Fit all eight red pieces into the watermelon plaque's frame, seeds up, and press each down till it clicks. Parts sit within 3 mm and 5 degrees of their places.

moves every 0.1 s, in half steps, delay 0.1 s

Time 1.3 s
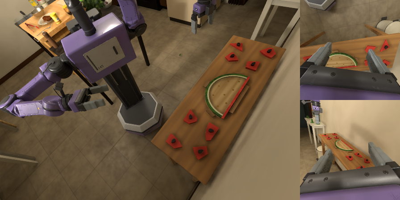C557 R430613331598507516518464409094e296625341 L542631430500600500586500550094e461559420

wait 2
R502504501503498502500
R505510506508496506500
R509516511516494512500
R513526516524494517500
R517534522531492525500
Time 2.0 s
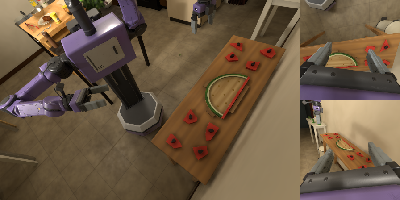C557 R431614332598509518520467408094e297625340 L542631430500600500586500550094e461559420

R519546525537492531500
R520554527544492538500
R522566528547496548500
R520576527550500557500e542480468 Le500500500
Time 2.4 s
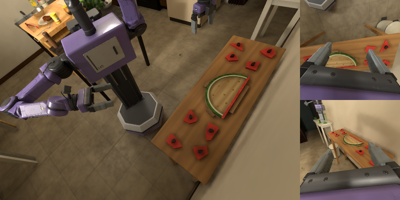C557 R434620335595519525527489404094e300625337 L542631430500600500586500550094e461559420

R517588524551506566500e546472469
R510596517550516575500
R504604508547526582500
R495608494542540589500
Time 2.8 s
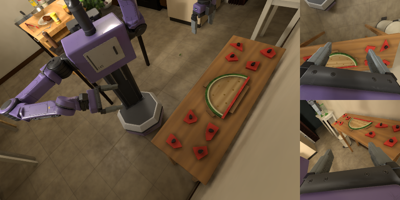C557 R437634339585541532523526406094e307622331 L542631430500600500586500550094e461559420

R485610477537554593500e557444474
R472608456529570594500e558432480
R458604438517584593500e559426486
R441600421509596592500e560424491
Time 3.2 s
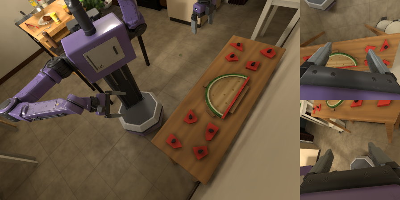C557 R435651337564572527482548415094e316614327 L542631430500600500586500550094e461559420

R423594408498608589500e558420497
R402586399490618586500e561416504
R381572391479626581500e561414511
R364552387468630573500e559416517
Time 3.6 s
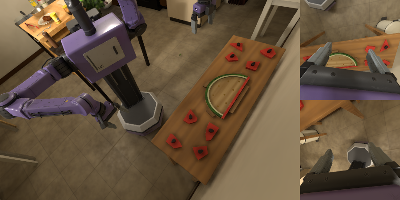C557 R425667324530595503421527444094e325602326 L542631430500600500586500550094e461559420

R355526383455628564500e553418523
R351500385445624554500e549422527
R352478390436616545500e545428530
R357460401432608537500e541434532
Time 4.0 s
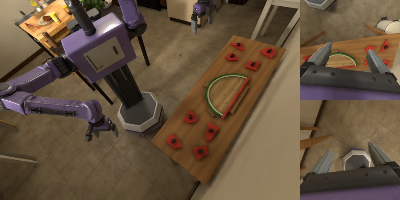C557 R403674306486597478401488509094e333590329 L542631430500600500586500550094e461559420

R365450414431598532500e539442532
R378444431435584525500e535450530
R393444447442570523500e529458528
R411448459451556517500e525466523
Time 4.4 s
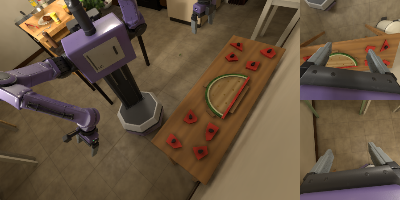C557 R381667291452580463426485566094e338580334 L542631430500600500586500550094e461559420

R434458473462542512500
R456472483474528509500
hold
hold
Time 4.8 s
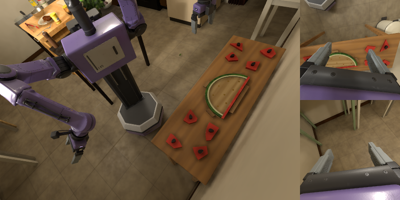C557 R368659285436566461447499585094e341576337 L542631430500600500586500550094e461559420

hold
R500500500
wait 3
L499508494499500502500
L497522483497502505500
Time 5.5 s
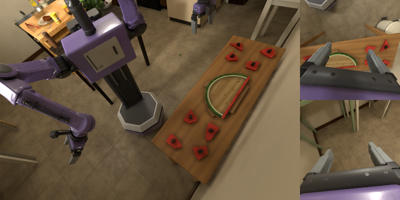C557 R367659285434564461449500586094e342575337 L542631430500600500586500550094e461559420

L496542468490504510500
L491562450487506515500
L485582431481506521500
L474598413476506527500
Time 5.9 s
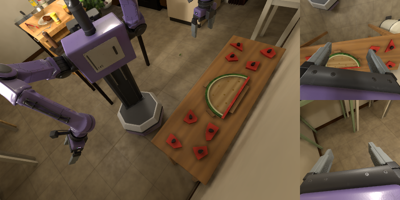C557 R367659285434564461449500586094e342575337 L542636426496600496587506549094e464559420

L459610395471504531500
L440618377466504537500e575514519
L422618361460502543500
L401610346455500549500
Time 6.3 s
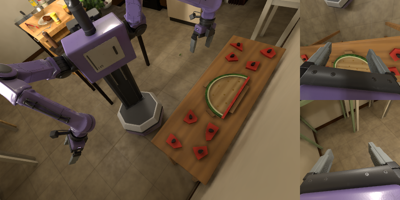C557 R367659285434564461449500586094e342575337 L536653411479596483586526544094e473561421

L381594332450496553500
L363570323447492558500e599538536
L350538313443486563500e602546543
L349504308447474568500e603554548
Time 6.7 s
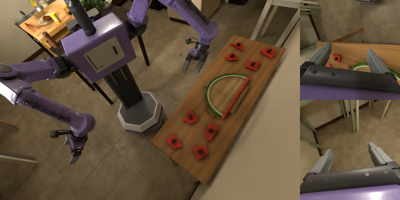C557 R367659285434564461449500586094e342575337 L519670385455580461573558535094e488566425

L361478306457452575500e599564548
L378470316477436581500e595574545
L396476336497428584500e590584539
L410484360516430585500e583592535
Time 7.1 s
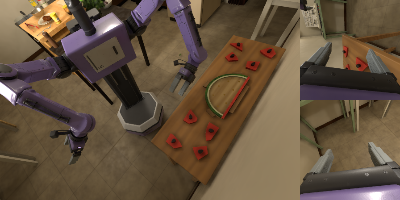C557 R367659285434564461449500586094e342575337 L496670355441546434538588528094e503575431

L424484385527434583500e577596537
L441478407534440583500e568598543
L458468428538444581500e560596550
L475460448542448579500e551594556
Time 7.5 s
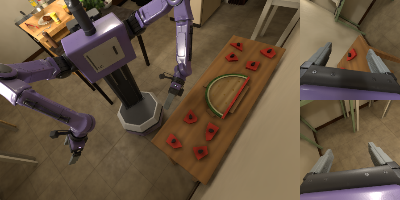C557 R367659285434564461449500586094e342575337 L482667334451530418483589543094e516590436

L494462467544454573500e543592560
L515472486545458564500e535588561
L533482501545462554500e529584562
L551488514545464547500e519576563
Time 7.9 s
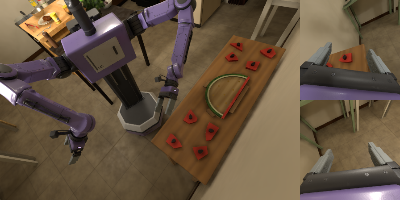C557 R367659285434564461449500586094e342576337 L480662327461533414439561550094e523604445

L564490528543466540500e512564562
L572492536542466534500e508556565
L576494544540466531500e503548561
L577494550536466528500e499536560
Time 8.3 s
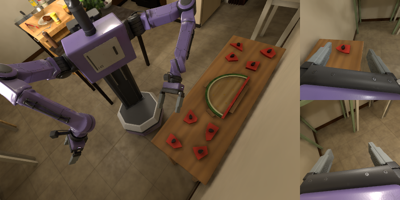C557 R367659285434564461449500586094e342576337 L488660330468545416418531548094e526615455

L575496553533468523500e497528557
L568494553528472520500e496522551
L559496549526476516500e496518544
L549496545522480513500e495510535
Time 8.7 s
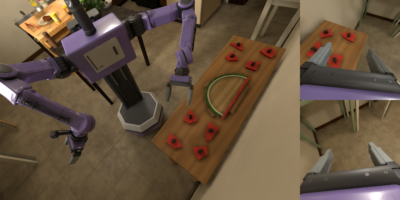C557 R367659285434564461449500586094e342576337 L500659338476556421407511536094e526621464

L539498538517482510500e496508529
L528498527513488506500e499506519
L517500517507492505500
L509498509503496502500
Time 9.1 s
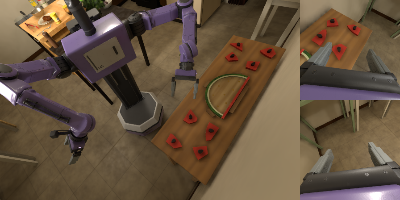C557 R367659285434564461449500586094e342575337 L507659345480563425404501527094e525622470

hold
hold
hold
B501500501
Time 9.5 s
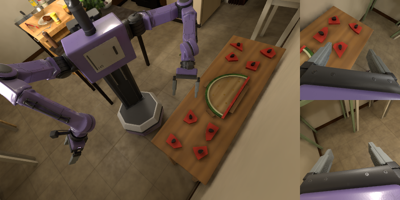C557 R367659285434564461449500586094e342575337 L509659346481564426403500525094e525622470

B505500509
B511500521
B519501536
L506504499 B526501548
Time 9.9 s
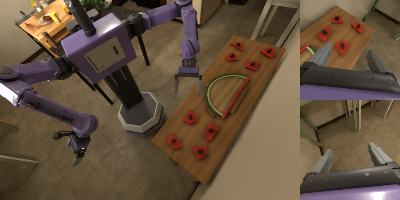C557 R374659282436565459446500584094e345575334 L513658348484564425402500522094e525622472

R507500497 B533502559
R506500499 L504502501 B537502566
R504500501 B541503574
B543503577
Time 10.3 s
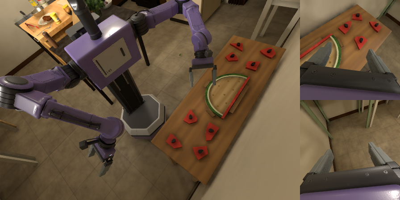C557 R410659270444564448432500574094e370575318 L535659359497564423400500504094e525622483

B544503579
B543503577
B541503575
B537503568
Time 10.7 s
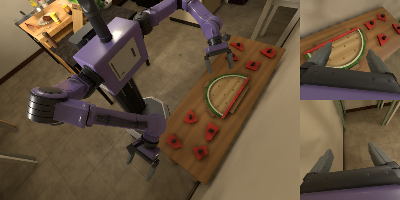C557 R459659264457564437417500556094e408575302 L561659379514564425402500482094e522622497

B533502559
B527502548
B520501536
L497498498 B513501523
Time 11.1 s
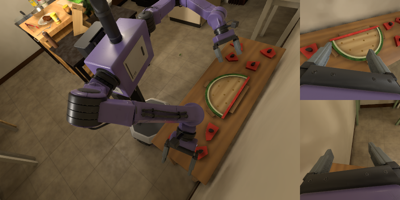C557 R494659267467564431409500542094e441575296 L576659397526564428406500466094e518622508

R494498498
R492498497 L495498497
hold
hold
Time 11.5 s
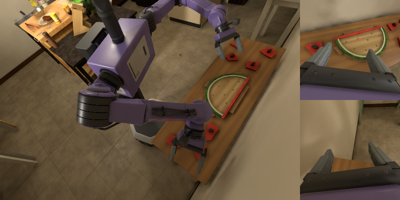C557 R499659267469564430408500540094e448575295 L577659400528564429407500464094e517622510

hold
hold
R494510525500504500460 L527510507498494499460 B500500500
R486520551500510500460 L554520511497490498460
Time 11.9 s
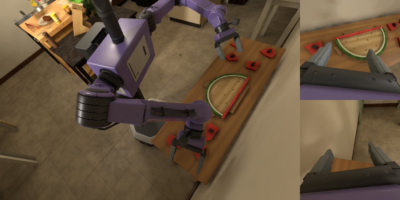C557 R499659267469564430408500540094e447575295 L578659400528564429407500463093e517622510

R481534579499514502460 L585534518494486498467
R478544597499516502478 L606544523492484497500
R477552606499516502500 L616552526492482497500
R475556608499516502500 L618556527493482495500
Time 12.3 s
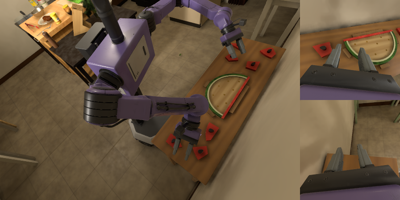C557 R496664280464564432411500546039e452577296 L590664402534562429410500457047e519623507

R472562605500516500500 L614560526493482495500
R474566599500516500500 L608564525493482495500
R478564580500516500500 L588564521495484497500
R486556558499514502500 L564558516495486497500
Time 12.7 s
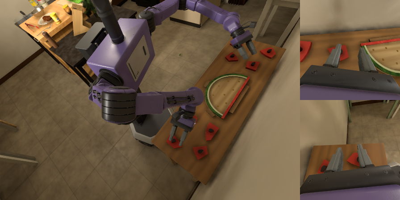C557 R492674296459563434416500554039e461582299 L608674406541558430414499449047e525627502

R492538531 L536540511
R494522515 L515522506500494497500
R497508505
L500502500
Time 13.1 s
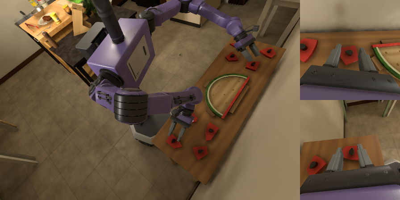C557 R491680302455562436418500558039e467587300 L615680407545557431417500445047e527630498

hold
hold
R494522491501502498500
R488542482
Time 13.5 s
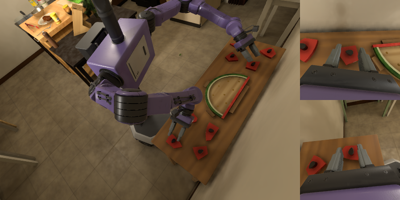C557 R491680302455562436418500558039e467588300 L615680407546557432417500444047e527630498

R486550478
R487542481
R493526490
R496512495
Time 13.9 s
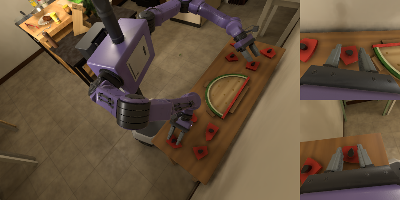C557 R489687299454563437419500559039e468592297 L615680407546557432417500444047e527630498

hold
R498500499500500500461
hold
R500500500
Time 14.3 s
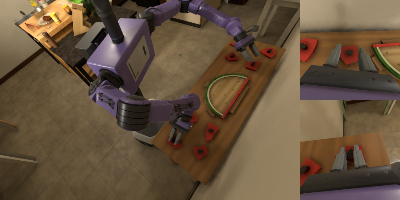C557 R488688298455563437419500559017e468593297 L615680407546557432417500444047e527630498

hold
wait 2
R506484502500484500500
R512470504500468500500
R524456515500454500500
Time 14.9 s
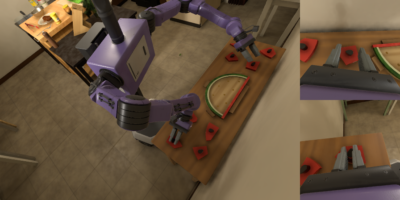C557 R489687298457563435417500556017e468592297 L615680407546557432417500444047e527630498

R534454524500450500500
R545456534500448500500
R552462541500448500500
R554470545500448500500
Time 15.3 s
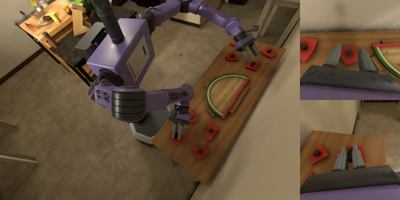C557 R494680302476563426405500531017e466585301 L615680407546557432417500444047e527630498

R556476549500446500500
R557480550500448500500e507474539
R559482552500446500500
R559486552500448500500
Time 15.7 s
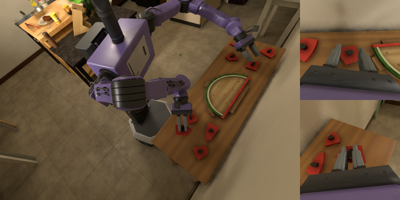C557 R503676310498563423400500503017e467581307 L615680407546557432417500444047e527630498

R560488554500448500500
R558490556500448500500
R558492556501446498500
R558494556501446498500
